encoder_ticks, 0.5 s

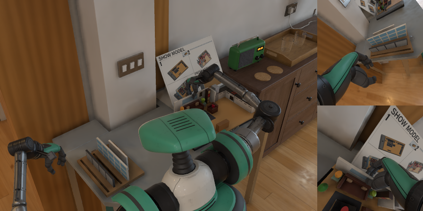R joints 129 86 -99 91 86 -64 11, 581 -500 99, 3 1 -100, 100 -7 3, 7, tips 15 35 124, 24 57 126, 6 57 125, -10 42 56, -22 42 51. L joints 108 75 -68 102 115 -80 -32, 522 280 143, -1 -1 -100, -48 88 0, 32, tips 15 -23 125, 24 -70 126, 7 -70 125, -10 -40 66, -21 -39 60. Torso joints 111. Base. Camera -401 517 1070, 63 -51 -59, -63 -77 -1
3518,3024,924,3087,3022,1321,2168,7,15,35,124,24,57,126,6,57,125,-10,42,56,-22,42,51,3274,2898,1274,3204,3353,1141,1688,32,15,-23,125,24,-70,126,7,-70,125,-10,-40,66,-21,-39,60,111,0,0,2048

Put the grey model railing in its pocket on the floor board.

3541,3004,963,3063,3030,1259,2159,20,15,29,124,24,64,126,6,63,125,-10,40,62,-21,39,57,3274,2898,1274,3204,3352,1140,1688,32,15,-23,125,24,-70,126,6,-70,125,-10,-40,65,-21,-39,60,111,0,0,2048
